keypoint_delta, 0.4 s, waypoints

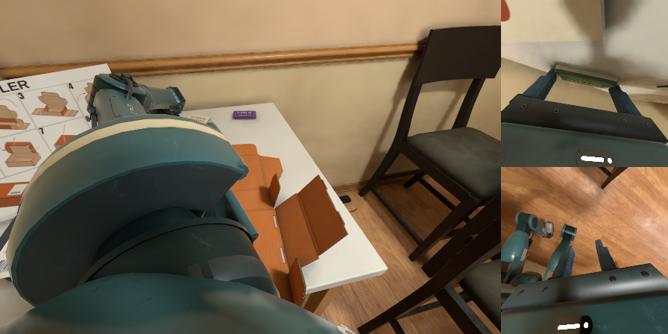R 356 345 -141, 0 100 0, 84 0 -55, 40. L -371 427 772, -58 64 50, -65 0 -76, 98. Base. Head 63 41. Camera 443, 0 66 75, 100 0 0

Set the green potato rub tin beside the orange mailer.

R500500500 L502490497510501513496501491 B500500500 E499500
